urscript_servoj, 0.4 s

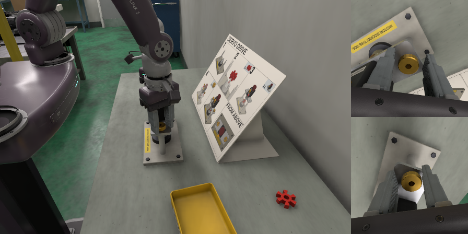R joints -21 23 28 103 0 26 -98, 392 -59 120, 0 0 -100, -87 -50 0, 38. L joints -16 27 18 114 0 21 -25, 386 95 119, -1 0 -100, 66 75 0, 44. Torso joints 781. Base. Camera 379 -579 489, 8 83 -55, 99 -12 -4
servoj([-0.3749, 0.4035, 0.4916, 1.8004, -0.0040, 0.4489, -1.7138]) # right
rq_move(152) # right
servoj([-0.2825, 0.4701, 0.3211, 1.9815, 0.0002, 0.3730, -0.4368]) # left
rq_move(137) # left
set_torso([0.781])
set_base([0.000, 0.000, 0.0000])

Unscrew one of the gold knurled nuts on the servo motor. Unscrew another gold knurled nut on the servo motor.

servoj([-0.3823, 0.3859, 0.5038, 1.8180, -0.0066, 0.4419, -0.7233]) # right
servoj([-0.2741, 0.4754, 0.3255, 1.9604, -0.0097, 0.3853, -1.2927]) # left
